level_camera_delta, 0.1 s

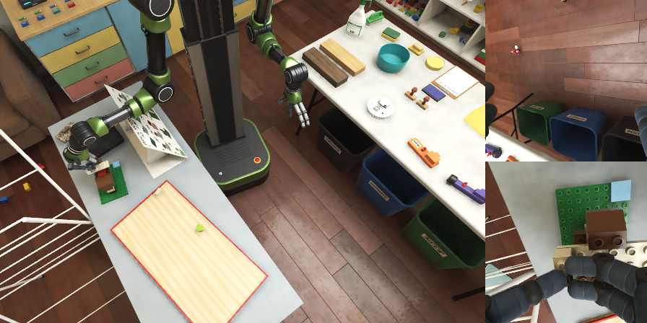R -722 1171 610, -9 100 -4, 91 10 39, 0, tips 0 -8 130, 12 8 131, -12 8 131. L 211 1154 839, 23 84 -50, -35 55 76, 126, tips 0 75 145, 12 -74 147, -12 -73 147. Base. Camera 2107, -3 88 47, 100 3 0

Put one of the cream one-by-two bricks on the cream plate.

R500499500500500500504t500497500i500503500m500503500 L500500500500500500500 B500500500
